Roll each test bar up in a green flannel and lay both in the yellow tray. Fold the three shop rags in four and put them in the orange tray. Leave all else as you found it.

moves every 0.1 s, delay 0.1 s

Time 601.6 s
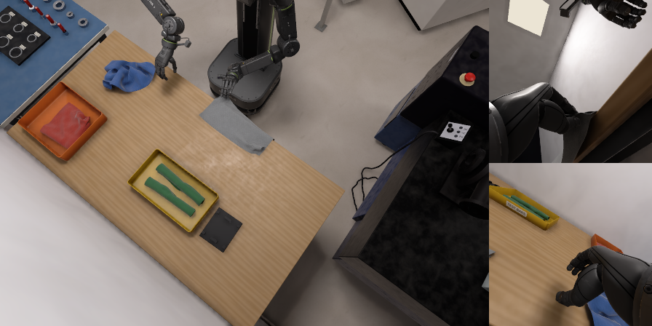C573 R422793438507597476435486426040t512513605i517566605m503566605r489566602l477568592e392734526 L478819427477509403502600509000t513469605i517457606m504460606r490462602l477430592e557821499

R494498501496502495500 L499487500506503498500
R492497501495502493500 L498483500507504498500
R492498501495502492500l500502500 L498481500508505498500
R492498501495503491500l500502500 L498481499508505498500
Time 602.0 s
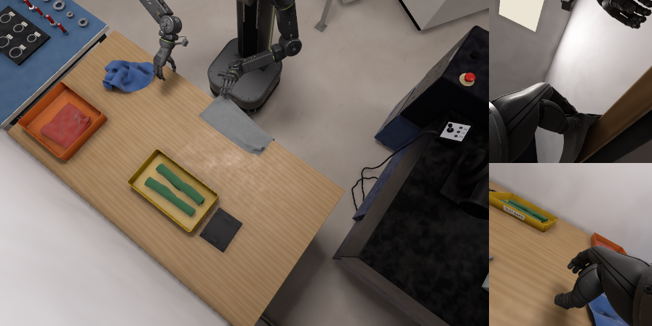C573 R420793438513595471432488428049t512508605i517571606m503570605r489571602l477571592e389736529 L478815426474517405505599516000t513469605i517457606m504460606r490462602l477430592e560821499

R492498501495503492500 L498481499508506498500
R492497501494503492500 L494478496510508497500
R493497501494503492500 L490474494513511496500
R493498501493503491500 L487471492515513495500
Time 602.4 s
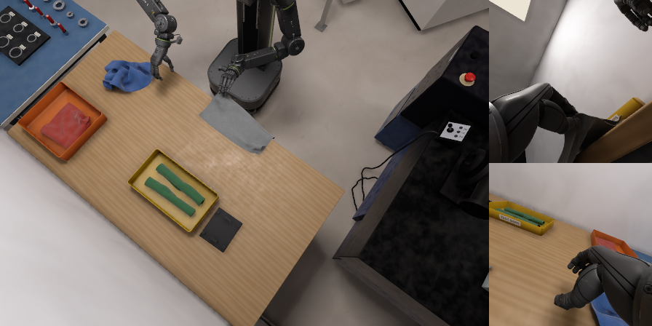C573 R418792438520592466429490431050t512508605i517571605m503570605r489571602l477573592e387738532 L476809425468528409509596526000t514469605i517457606m504460606r490462602l477430592e563820499

R493497500493503491500 L487470492516514495500
R493498500493503491500 L486469492516515495500
R493498500493503492500e493506511 L485470492516515495500
R494498499493503492500 L483471491515514495500
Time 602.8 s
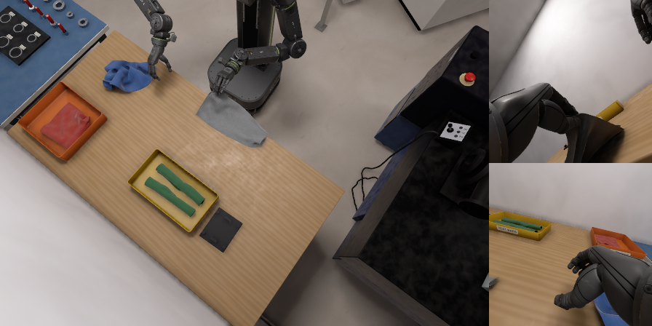C573 R415791437529585457425492434050t512508605i517571605m503570605r489571602l477573592e383742537 L470798422455548425522587543000t514469605i517457606m504460606r490462602l477430592e565816489

R495498499493503493500 L481472490515514495500
R496498498494504493500 L480473489515514494500
R497498498493504493500 L479473488514514494500
R497499497493504493500 L480473488514513494500
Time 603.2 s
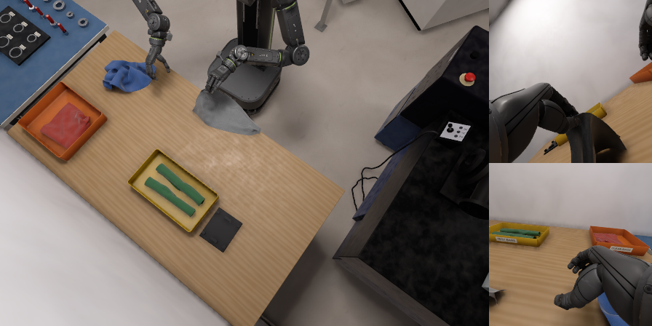C573 R414790436534579449422494438050t512508605i517571605m503570605r489571602l477573592e382744539 L463790418448563443535577553000t514469605i517457606m504460606r490462602l477430592e564805470

R497498498493504493500 L480473488514513494500
R497498498493504494500 L479472488514513494500
R497498498493503494500 L479472487514513495500
R498499497493503494500 L478473488513513496500
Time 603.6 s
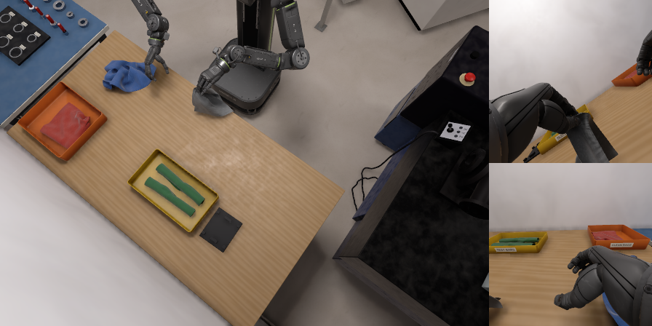C573 R413790435538572442419496442050t512508605i517571605m503570605r489571602l477573592e381747540 L456782415445574460547567558000t514469605i517457606m504460606r490462602l477430592e561795459

R499499496493504493500 L478474488512512496500
R500498495493505494500 L478474488511512496500
R500498495493504494500 L477474488511511497500
R500498496493504494500 L477474488511511497500
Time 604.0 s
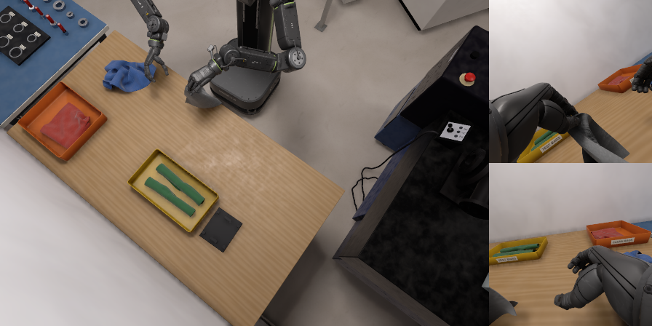C573 R413789432540563434416498446050t512508605i517571605m503570605r489571602l477573592e381753541 L447773411445581481560554558000t514469605i517457606m504460606r490462602l477430592e552781448

R500499496493504494500e501509499 L476475488510511497500
R500499496493504494500 L476475488510511497500
R500498496494504495500 L478476490509511497500
R501498497496503496500 L485483494507508498500
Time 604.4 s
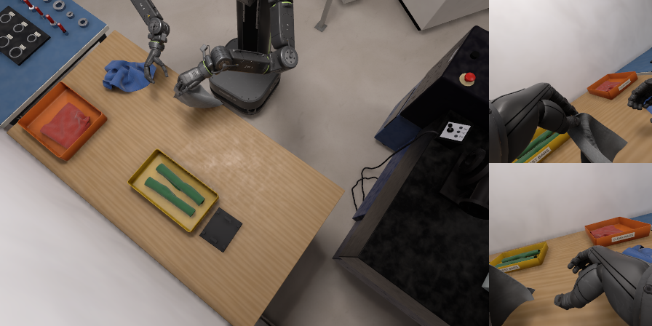C573 R412789430541555427413500451050t512508605i517571605m503570605r489571602l477573592e381756541 L439765407447585499570545555000t514469605i517457606m504460606r490462602l477430592e541773443

R501499499 L492490498
hold
hold
hold
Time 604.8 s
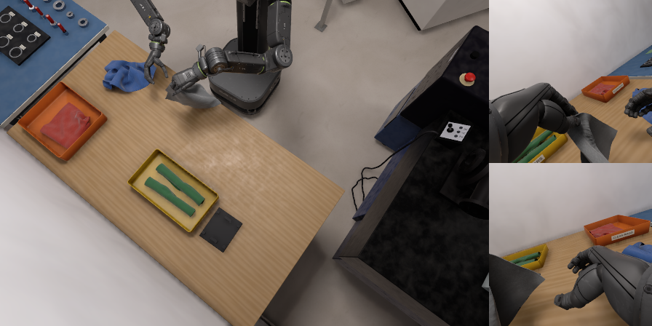C573 R413788430541553426412500452050t512508605i517571605m503570605r489571602l477573592e382757540 L437762406448585504573542554000t514469605i517457606m504460606r490462602l477430592e538770442

hold
hold
hold
R501499500
